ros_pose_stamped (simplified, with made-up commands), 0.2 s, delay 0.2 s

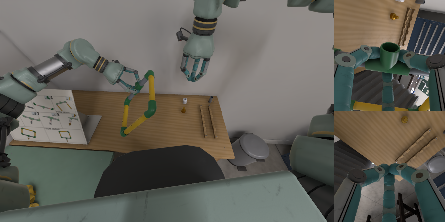R 448 -148 339, 0 1 -100, 2 -100 -1, 0, tips 0 -8 147, 7 4 147, -7 4 147. L 533 85 240, -7 -71 -70, 55 -61 56, 29, tips 0 21 145, 21 -8 146, -19 -15 146. Base. Head -7 53. Camera 101 -9 601, 60 -7 -80, -12 -99 0
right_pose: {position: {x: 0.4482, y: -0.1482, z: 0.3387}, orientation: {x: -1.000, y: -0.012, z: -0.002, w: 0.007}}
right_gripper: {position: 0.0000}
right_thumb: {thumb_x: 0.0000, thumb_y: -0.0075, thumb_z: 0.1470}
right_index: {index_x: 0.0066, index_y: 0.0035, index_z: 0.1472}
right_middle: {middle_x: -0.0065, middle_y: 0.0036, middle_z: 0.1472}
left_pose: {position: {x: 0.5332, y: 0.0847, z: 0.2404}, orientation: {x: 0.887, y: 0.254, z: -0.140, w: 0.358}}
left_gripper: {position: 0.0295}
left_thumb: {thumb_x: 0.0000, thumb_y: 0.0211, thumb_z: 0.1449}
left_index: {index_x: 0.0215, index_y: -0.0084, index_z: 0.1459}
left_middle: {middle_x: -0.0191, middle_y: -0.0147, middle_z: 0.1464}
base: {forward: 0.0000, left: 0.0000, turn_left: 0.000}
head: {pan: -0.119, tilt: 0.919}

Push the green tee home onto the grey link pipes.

right_pose: {position: {x: 0.4467, y: -0.0985, z: 0.3283}, orientation: {x: -1.000, y: -0.012, z: -0.001, w: 0.006}}
right_thumb: {thumb_x: 0.0000, thumb_y: -0.0033, thumb_z: 0.1451}
right_index: {index_x: 0.0010, index_y: 0.0002, index_z: 0.1442}
right_middle: {middle_x: -0.0009, middle_y: 0.0003, middle_z: 0.1443}
left_pose: {position: {x: 0.5293, y: 0.0788, z: 0.2571}, orientation: {x: 0.885, y: 0.103, z: -0.093, w: 0.444}}
left_gripper: {position: 0.0145}
left_thumb: {thumb_x: 0.0000, thumb_y: -0.0102, thumb_z: 0.1258}
left_index: {index_x: -0.0208, index_y: 0.0105, index_z: 0.1119}
left_middle: {middle_x: 0.0189, middle_y: 0.0133, middle_z: 0.1094}
head: {pan: -0.121, tilt: 0.919}
